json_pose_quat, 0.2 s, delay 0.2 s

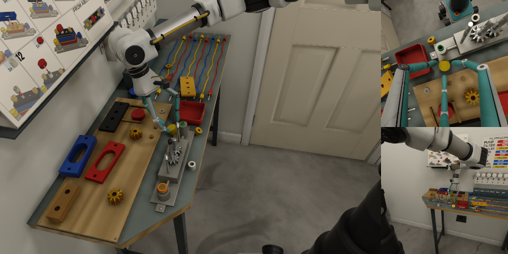R 533 -289 35, -33 0 -95, 74 63 -25, 44, tips 0 -29 200, 25 14 200, -25 14 200. Base. Camera 314 303 663, 17 -67 -72, -98 -21 -3
{"arm": {"position": [0.533, -0.289, 0.035], "rotation": [0.150, -0.426, -0.889, 0.069], "gripper": 0.044, "thumb": [0.000, -0.029, 0.200], "index": [0.025, 0.014, 0.200], "middle": [-0.025, 0.014, 0.200]}, "base": [0.000, 0.000, 0.000]}

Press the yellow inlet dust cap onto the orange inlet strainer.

{"arm": {"position": [0.528, -0.289, 0.019], "rotation": [0.168, -0.425, -0.886, 0.082], "index": [0.024, 0.014, 0.200]}}
